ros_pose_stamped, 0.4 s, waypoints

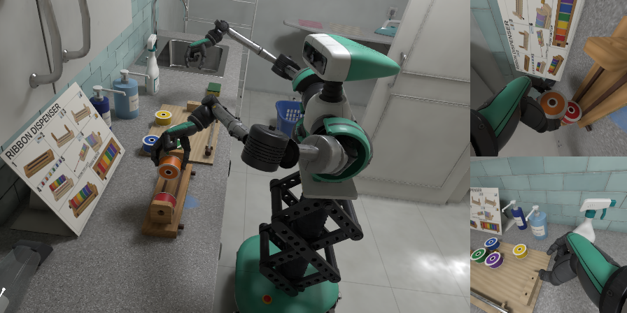R 553 -412 1113, -1 64 -77, 100 1 0, 22, tips 15 21 125, 15 73 125, 6 43 74, -10 40 66, -21 39 60. L 524 233 1062, -1 76 -65, -100 -4 -4, 62, tips 15 -8 124, 24 -86 125, 6 -85 125, -10 -43 56, -22 -42 51. Base. Camera 366 1059 1725, -3 -81 -59, -99 -5 13
right_pose: {position: {x: 0.5528, y: -0.4123, z: 1.1133}, orientation: {x: -0.661, y: -0.668, z: -0.240, w: 0.244}}
right_gripper: {position: 0.0224}
right_thumb: {thumb_x: 0.0153, thumb_y: 0.0206, thumb_z: 0.1247}
right_index: {index_x: 0.0151, index_y: 0.0727, index_z: 0.1252}
right_middle: {middle_x: 0.0061, middle_y: 0.0432, middle_z: 0.0741}
right_ring: {ring_x: -0.0097, ring_y: 0.0401, ring_z: 0.0658}
right_little: {little_x: -0.0210, little_y: 0.0391, little_z: 0.0598}
left_pose: {position: {x: 0.5243, y: 0.2331, z: 1.0624}, orientation: {x: -0.661, y: 0.623, z: 0.290, w: 0.300}}
left_gripper: {position: 0.0623}
left_thumb: {thumb_x: 0.0152, thumb_y: -0.0083, thumb_z: 0.1243}
left_index: {index_x: 0.0241, index_y: -0.0861, index_z: 0.1254}
left_middle: {middle_x: 0.0064, middle_y: -0.0852, middle_z: 0.1251}
left_ring: {ring_x: -0.0098, ring_y: -0.0429, ring_z: 0.0556}
left_little: {little_x: -0.0217, little_y: -0.0418, little_z: 0.0509}
base: {forward: 0.0000, left: 0.0000, turn_left: 0.000}

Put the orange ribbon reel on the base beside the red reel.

right_pose: {position: {x: 0.5528, y: -0.4126, z: 1.1138}, orientation: {x: -0.661, y: -0.668, z: -0.240, w: 0.244}}
right_thumb: {thumb_x: 0.0150, thumb_y: 0.0200, thumb_z: 0.1243}
right_index: {index_x: 0.0154, index_y: 0.0724, index_z: 0.1252}
right_middle: {middle_x: 0.0061, middle_y: 0.0433, middle_z: 0.0743}
right_ring: {ring_x: -0.0097, ring_y: 0.0402, ring_z: 0.0659}
right_little: {little_x: -0.0207, little_y: 0.0390, little_z: 0.0598}
left_pose: {position: {x: 0.5227, y: 0.2669, z: 1.0096}, orientation: {x: -0.630, y: 0.625, z: 0.325, w: 0.328}}
left_gripper: {position: 0.0473}
left_thumb: {thumb_x: 0.0163, thumb_y: -0.0329, thumb_z: 0.1214}
left_index: {index_x: 0.0230, index_y: -0.0728, index_z: 0.1244}
left_middle: {middle_x: 0.0064, middle_y: -0.0738, middle_z: 0.1233}
left_ring: {ring_x: -0.0100, ring_y: -0.0428, ring_z: 0.0557}
left_little: {little_x: -0.0214, little_y: -0.0418, little_z: 0.0509}
base: {forward: 0.0000, left: 0.0001, turn_left: 0.000}
